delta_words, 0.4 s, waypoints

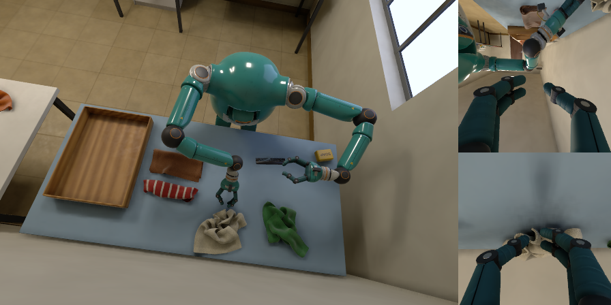R 90 1074 161, -12 74 -66, 99 4 -14, 17, tips 0 -17 144, 12 17 146, -12 17 146. L 330 831 274, -99 8 13, -13 -1 -99, 28, tips 0 23 145, 12 -22 146, -12 -22 146. Base. Camera 1117, 9 92 38, 99 -10 0

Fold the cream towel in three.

R right 4 down 7 near 3 tipnear 5 ccw 2 tipright 1 open 4t500498501i500502501m500501501 L right 0 open 1t500500500i500500500m500500500 B500500500
